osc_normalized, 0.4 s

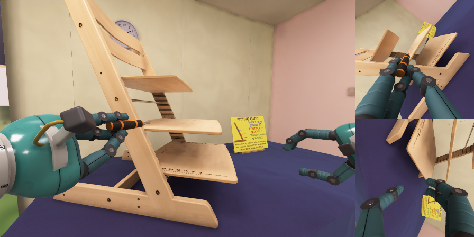R 492 -389 239, 83 25 -50, 47 15 87, 46, tips 0 -32 145, 12 31 147, -12 31 146. L 474 33 311, 84 -54 -5, -31 -39 -87, 0, tips 0 -10 148, 12 -37 158, -12 -13 156. Base. Head -11 4. Camera 198 -17 368, 98 -20 -8, -20 -98 0

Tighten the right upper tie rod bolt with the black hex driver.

[0.000, 0.000, 0.000, 0.000, 0.000, 0.000, 0.27, 0.000, 0.000, 0.000, 0.000, 0.000, 0.000, 0.000, 0.000, 0.000, 0.000, 0.000, 0.000, 0.000, 0.000, 0.000, 1.00, 0.000, 0.000, 0.000, 0.000, 0.000, 0.000, 0.000, 0.000, 0.000, 0.050, -0.100, 0.028, 0.000, 0.000]
